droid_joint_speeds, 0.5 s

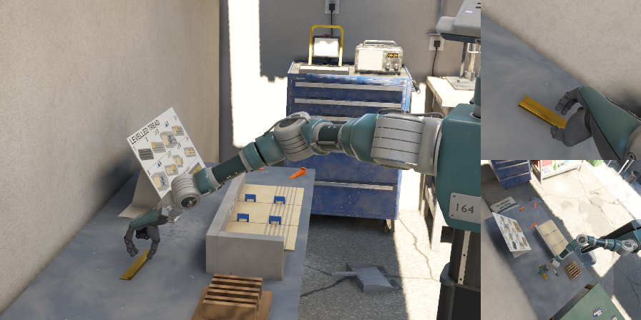R joints 110 124 -134 61 -118 22 -137, 65 -826 39, 4 -9 -100, 22 -97 9, 30, tips 16 25 124, 24 69 125, 6 69 126, -10 40 66, -21 39 59. Torso joints 755. Base. Camera 1243 113 809, -83 -45 -32, -48 88 1

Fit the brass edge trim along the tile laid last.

[0.36, 0.13, 0.04, -0.10, -0.07, 0.11, -0.35, 0.80, -0.002, 0.010, 0.000, 0.000, -0.010, 0.000, 0.000, -0.012, 0.000, 0.000, 0.000, 0.000, 0.000, 0.000, 0.000, 0.000, 0.000, 0.000, 0.000]
